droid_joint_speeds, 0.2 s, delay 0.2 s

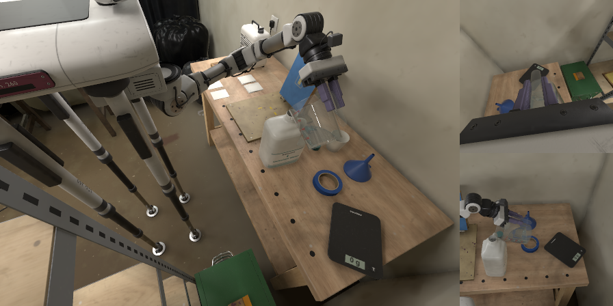R joints -23 90 53 105 75 69 3, 639 -359 1286, 1 -84 -55, -100 -1 0, 22. Torso joints 688. Camera 222 -635 1624, 23 55 -80, 92 -38 0

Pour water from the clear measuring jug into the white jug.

[-0.11, -0.18, -0.09, 0.14, 0.01, -0.16, 0.04, 1.00, 0.000]
